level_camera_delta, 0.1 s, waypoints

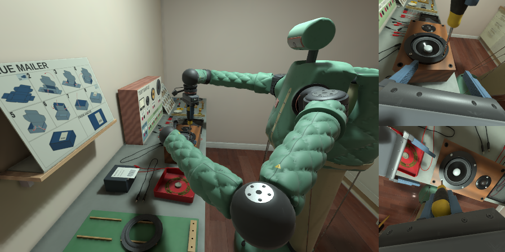R 7 343 936, 0 100 0, -43 0 90, 29. L -23 459 861, 30 53 80, 94 0 -35, 110. Base. Camera 1443, 0 40 92, 100 -1 0

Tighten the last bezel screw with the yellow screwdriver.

R500502501500551500490 L500500500499500501501 B500500500
